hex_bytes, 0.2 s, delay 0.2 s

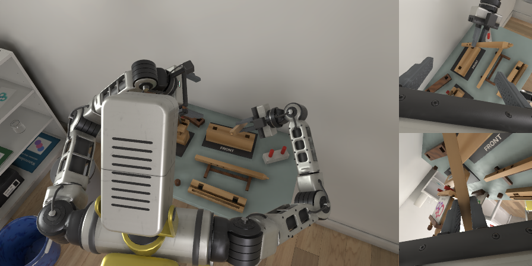R 141 817 633, -77 61 21, 29 62 -72, 17. L -15 626 600, 62 72 32, 6 36 -93, 110. Base. Camera 1006, -1 80 59, 100 1 0

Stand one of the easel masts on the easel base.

7E870F85283E7969C8FF3800800800800800800000800800800
